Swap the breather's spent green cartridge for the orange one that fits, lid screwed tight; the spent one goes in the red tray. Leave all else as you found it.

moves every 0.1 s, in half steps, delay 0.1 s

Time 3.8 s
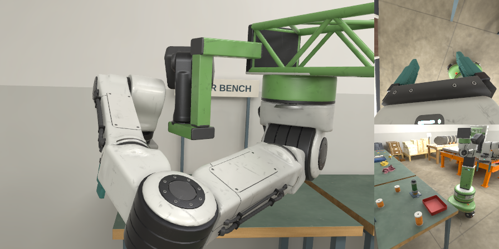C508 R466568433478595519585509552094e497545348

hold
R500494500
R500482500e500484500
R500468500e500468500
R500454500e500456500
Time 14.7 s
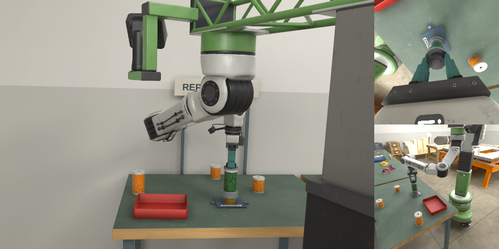C508 R547592586500600500504500600040e477547544

R498506500500380500500
R498506500500382500500
R498506500500382500500
R498506500500380500500e518536486
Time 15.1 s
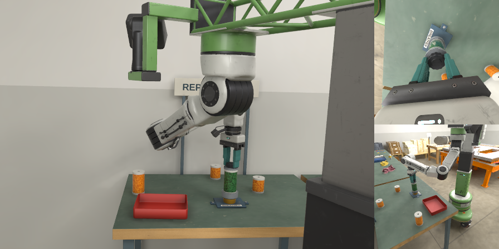C508 R547592586500600500426500567040e480554542

R498506500500380500500
R498506500500380500500
R498506500500380500500e520534488
R498504500500380500500e508516494
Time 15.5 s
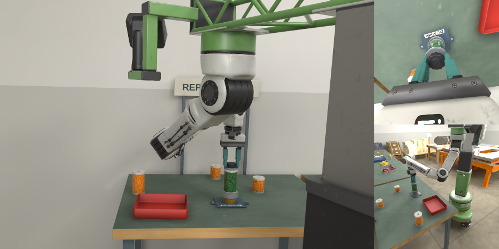C508 R547592586500600500401500487040e485562540

R498500500500380500500e500502498
R498498500500380500500e498496502
R498494500500384500500e494492504
R498492500500400500500e488480508
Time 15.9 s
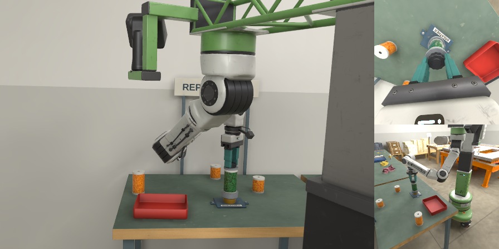C508 R547592586500600500447500415040e486564539

R498490500500422500500e482470510
R498488500500454500500e486474508
Re494486506
hold
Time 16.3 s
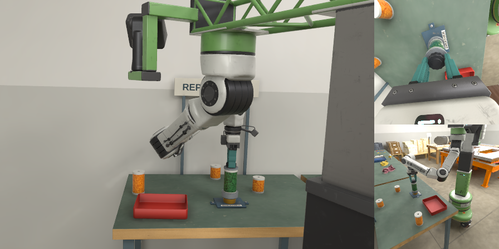C508 R547592586500600500501500400040e483560540

hold
R500494500500500500512e496490504
R500498500e492486504
Re490484504
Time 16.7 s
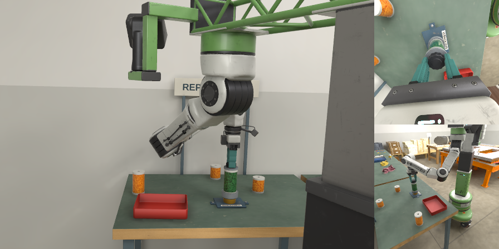C508 R547592586500600500502500400040e483559541

R498498500500504500500e488480506
R500498500500530500500e478456514
R500500500500560500500e468424522
R500500500500586500500e468412522
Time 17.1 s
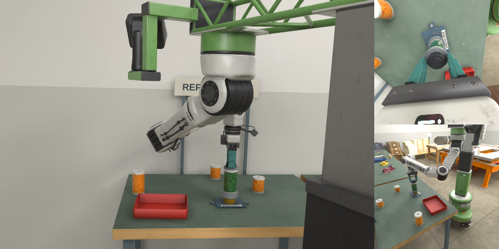C508 R547592586500600500493500400052e480553542

R500500500500602500500
R500498498500612500500e490462508
R500498498498614500500
R500498500500614500500e494472506
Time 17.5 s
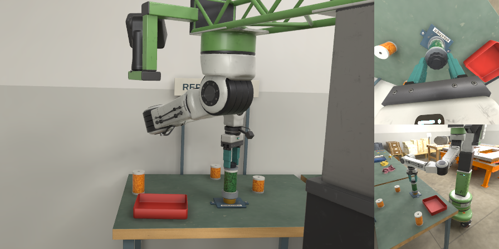C508 R547592586500600500429500429052e475540546

R500500500500614500500
R500500500500614500500
R500500500500614500500e500478506
R500500500500614500500
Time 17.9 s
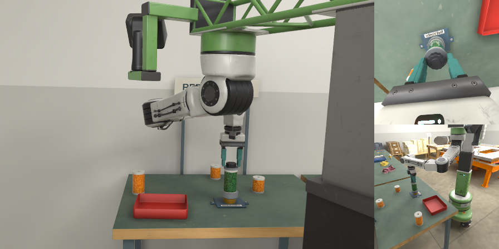C508 R547592586500600500400500506052e474535547

R500498500500614500500
R500500500500614500500
R500500500500614500500
R500498500500614500500
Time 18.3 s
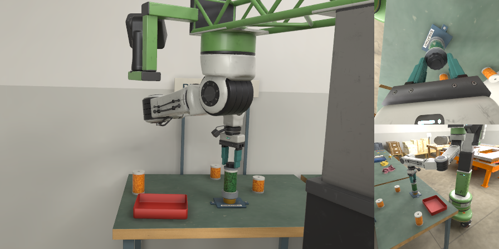C508 R547592586500600500438500578052e474531547

R500498498500614500500
R500500498500614500500e500482504
R500500500500614500500
R500498500500614500500
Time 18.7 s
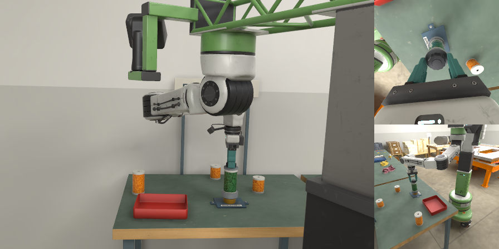C508 R547592586500600500517500599052e474529548

R502500500500614500500e502484504
R502500500500616500500
R500498500500616500500
R500500500500614500500e500488502
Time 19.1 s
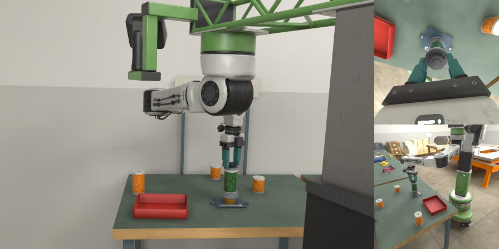C508 R547592586500600500585500553052e474526549

R500500500500610500460
R500500500500596500460e500486502
R500498500500576500460
R500498500500544500500
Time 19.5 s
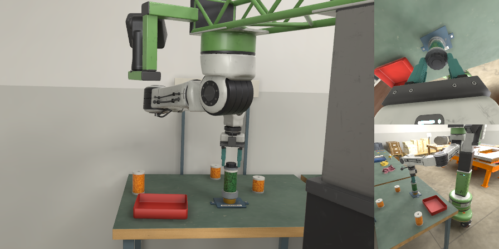C508 R547593586500600500597500477052e474523549

R500500498500510500460
R498500500500472500490
R498500500500440500490
R498500500500412500490e498506498
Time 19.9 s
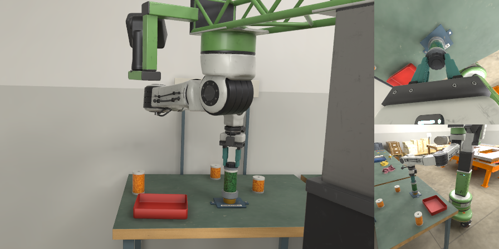C508 R547592586500600500594500466040e474523549

R498500500500392500500
R500500500500382500500e498508498
R500500500500380500500
R500500500500382500500
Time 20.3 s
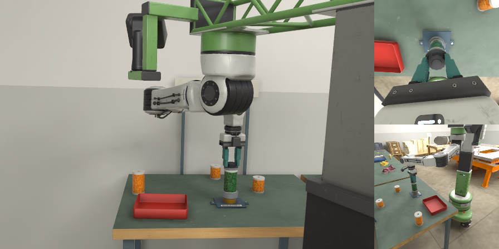C508 R547592586500600500592500538040e474525549

R500500500500382500500e498514496
R500500500500382500500
R500500500500382500500
R500500500500380500500e498514496
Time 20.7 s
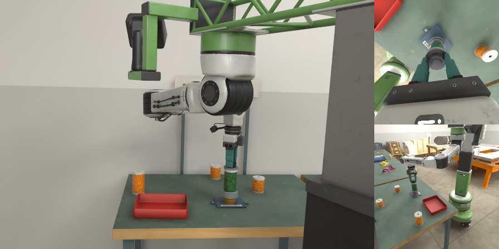C508 R547592586500600500530500595040e474528548

R500500500500380500500
R500500500500382500500
R500500500500382500500e502520496
R500500502500382500500
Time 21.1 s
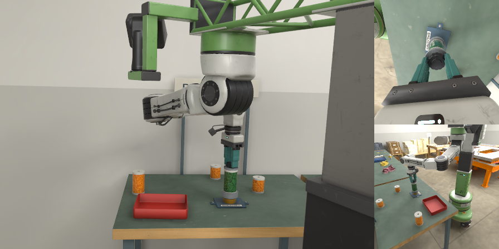C508 R547592586500600500446500584040e474532547

R500500502500382500500
R500500502500380500500e504522496
R500500502500380500500
R500500502500382500500e504522496
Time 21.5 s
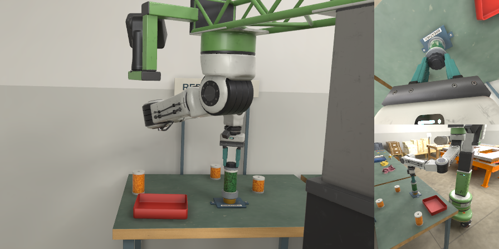C508 R547592586500600500401500513040e475537546

R498500502500382500500
R498498502500382500500e506524494
R498496502500380500500
R498496502500380500500e508524494
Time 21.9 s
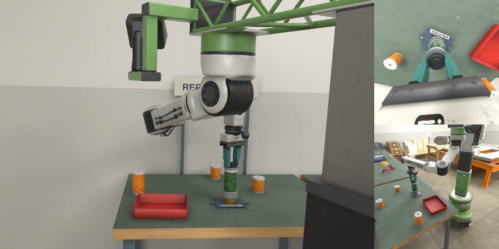C508 R547592586500600500426500433040e476542545

R498494502500384500500e506518496
R498492502500402500500e500496502
R498490500500424500500e498488504
R498490500500456500500
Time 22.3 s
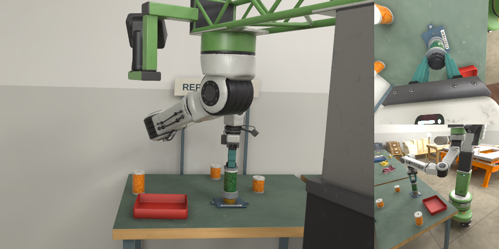C508 R547592586500600500498500400040e477545545

R498490500500484500500
hold
hold
R498494500500500500512
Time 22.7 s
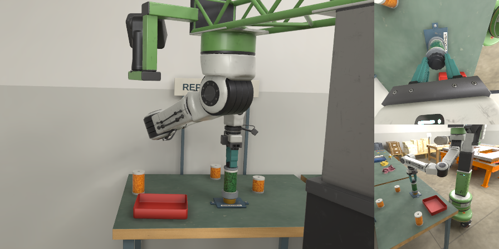C508 R547592586500600500519500402040e477545545

R498498500
hold
R498498500500506500500
R498498500500534500500
R500500498500568500500
R500500500500594500500e494472508
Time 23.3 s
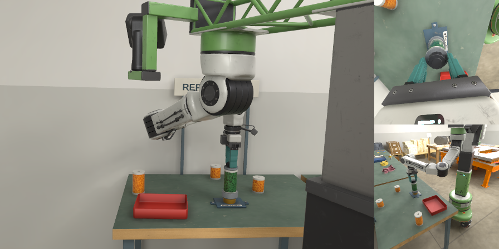C508 R547592586500600500509500400052e476545544

R500500500500610500500
R500498500500618500500
R500498500500620500500e494472506
R500500498500618500500
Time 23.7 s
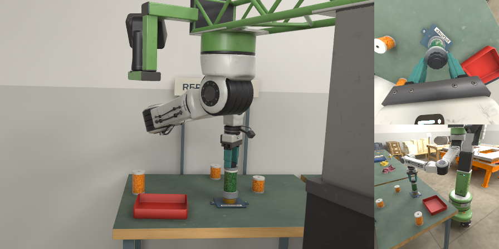C508 R547592586500600500437500422052e475540546

R500500500500618500500
R500500500500618500500e498474506
R500498500500620500500
R500498498500620500500
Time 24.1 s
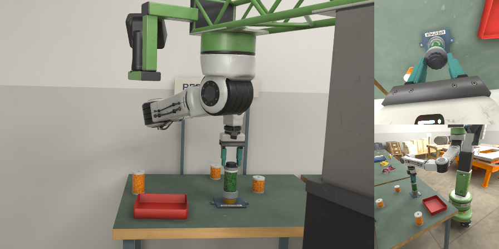C508 R547592586500600500400500498052e474534547

R500500500500618500500e498480504
R500500500500618500500
R502498500500618500500
R502500500500620500500e498478504
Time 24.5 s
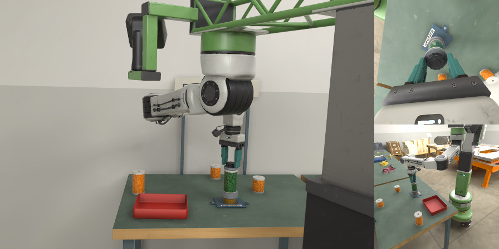C508 R547592586500600500435500576052e474530548

R500500500500620500500
R500498500500618500500
R500500500502618500500e500486502
R500500500502618500500
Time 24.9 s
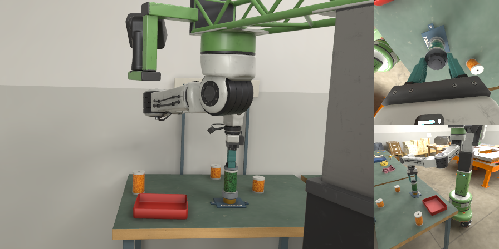C508 R547592586500600499517500599052e474527549

R500498498500618500500
R500500498500620500500e500486502
R500500500500620500500
R500498500500618500500
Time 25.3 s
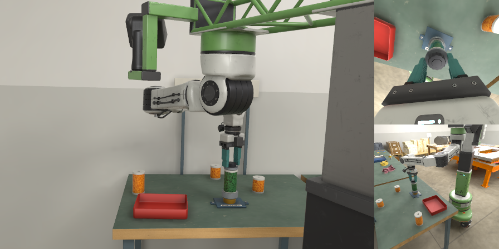C508 R547592586500600500586500550052e474524549

R500498500500616500460e504488504
R500500500500604500460
R502500500500586500460
R500498500500550500500
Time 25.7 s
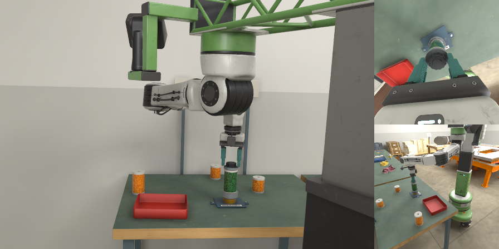C508 R547592586500600500595500470052e474521549

R500498500500512500460
R500500500500474500460e500498500
R498500500500442500500
R498500500500412500500e498506498
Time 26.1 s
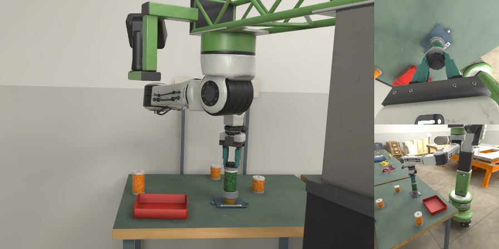C508 R547592586500600500590500457039e474521549

R498500500500390500500
R500500500500382500500e498508498
R500500500500382500500
R500500500500382500500e502508500
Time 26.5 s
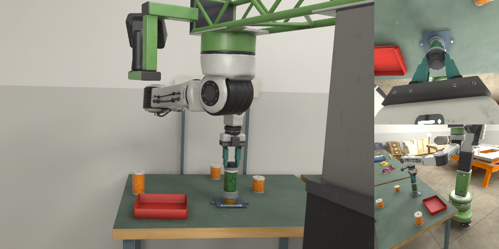C508 R547592586500600500596500529039e474523549

R498500500500380500500
R498500500500380500500
R500500500500382500500e500512498
R500500500500382500500
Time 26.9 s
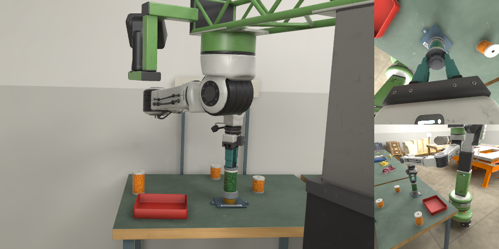C508 R547592586500600500539500592039e474526549

R500500500500382500500
R500500500500382500500e502516498
R500500500500380500500
R500500500500380500500e502514498
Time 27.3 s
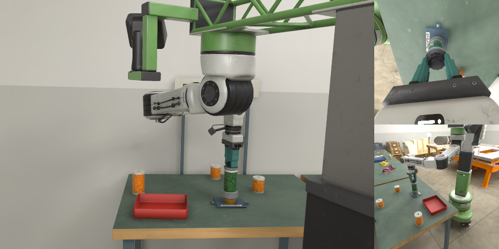C508 R547592586500600500455500589039e474529548

R500500500500382500500
R500500500500382500500
R498500502500382500500e502518496
R498500502500382500500
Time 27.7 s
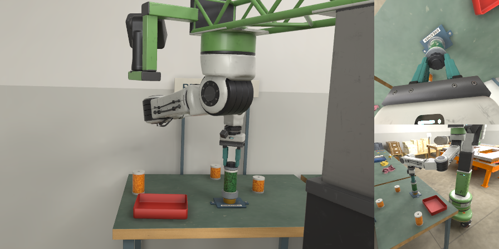C508 R547592586500600500403500523039e474533547

R498500502500380500500e502518496
R498498502500380500500
R498496502500382500500
R498494500500382500500e504522494
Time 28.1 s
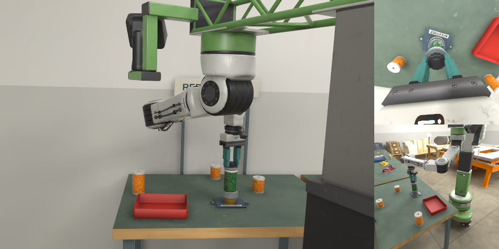C508 R547592586500600500420500440039e475537546

R498492500500384500500
R498492500500400500500e504516496
R498490500500422500500e502510498
R498490500500456500500
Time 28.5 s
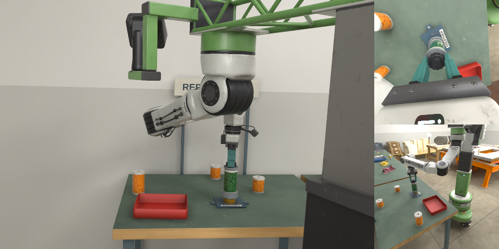C508 R547592586500600500489500401039e476543545

hold
R498490500500498500500
hold
R498490500500500500513
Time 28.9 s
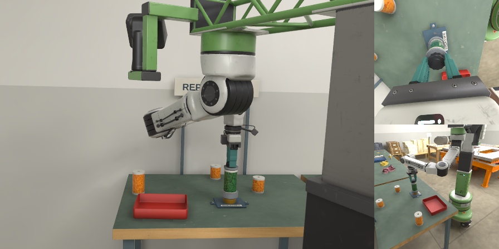C508 R547592586500600500509500400039e476544545

R498494500
R498498500
hold
R498498500500506500500
R500498500500530500500
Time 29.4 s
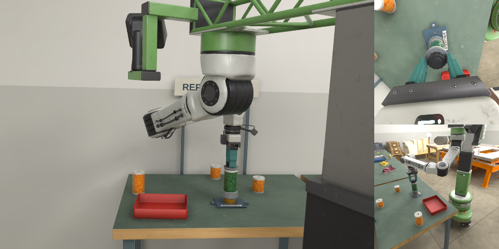C508 R547592586500600500509500400052e476544545

R502500500500560500500
R502500500500588500500e494476506
R500500498500608500500
R498498500500616500500
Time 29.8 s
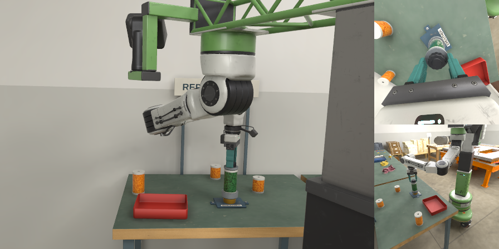C508 R547592586500600500460500408052e476541546

R500500498500618500500e496474506
R502500500500618500500
R500500500500620500500e498474506
R500498500500620500500
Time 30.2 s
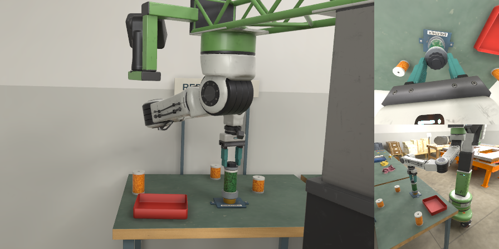C508 R547592586500600500404500472052e475536547

R500498498500618500500
R500498500500618500500e500478506
R500500500500618500500
R500500500500618500500e498478504
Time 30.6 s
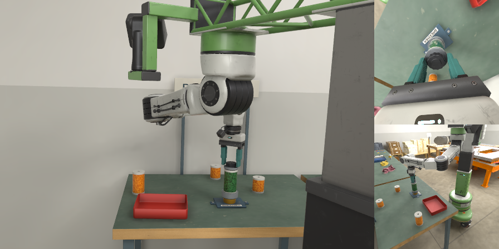C508 R547592586500600500417500556052e474531547

R500500500500618500500
R500498500500618500500
R500498498500620500500e502484504
R500500498500620500500
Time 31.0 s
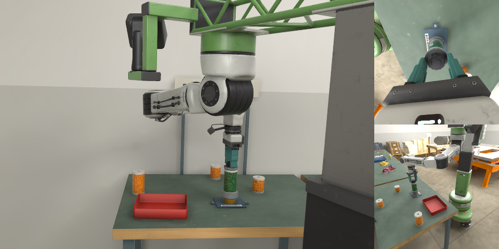C508 R547592586500600500489500599052e474528548

R500500500500618500500e498482502
R500500500500618500500
R500498500500618500500
R502500500500618500500e500488502
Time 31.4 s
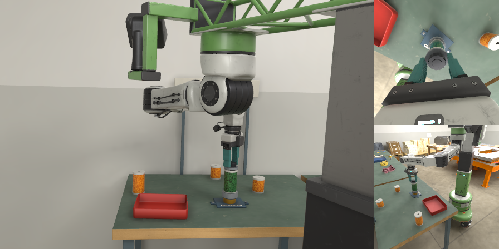C508 R547592586500600500569500572052e474524549

R502500500502618500500
R500498500500620500500e500486502
R500498500500616500460
R500500500500598500460e502492502
